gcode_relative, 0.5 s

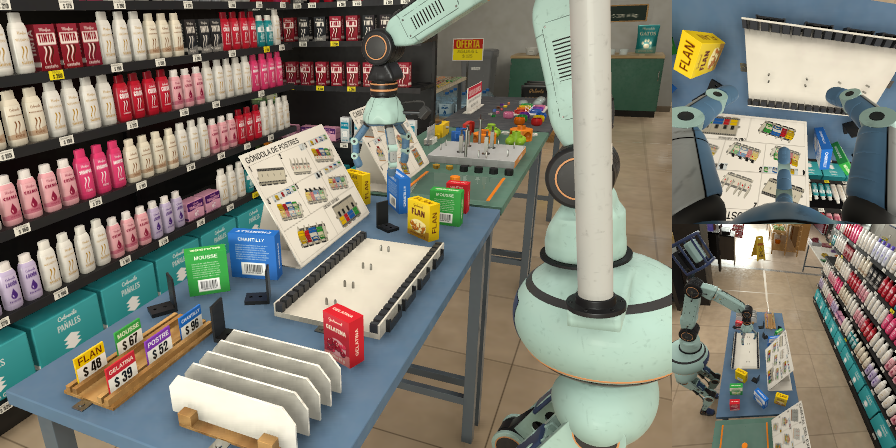R 388 9 249, 0 -1 -100, 31 95 -1, 106, tips 0 -64 147, 52 30 147, -52 30 147. Base. Camera -177 1111 565, 50 -79 -35, -85 -53 -3

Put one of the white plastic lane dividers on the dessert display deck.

G91 G1 X-16.1 Y131.7 Z-36.6 A0.2 B0.0 C-25.6 S68.6
M100 (thumb) 0.0 13.6 0.1
M100 (index) -15.4 -8.8 0.0
M100 (middle) 15.4 -8.8 0.0
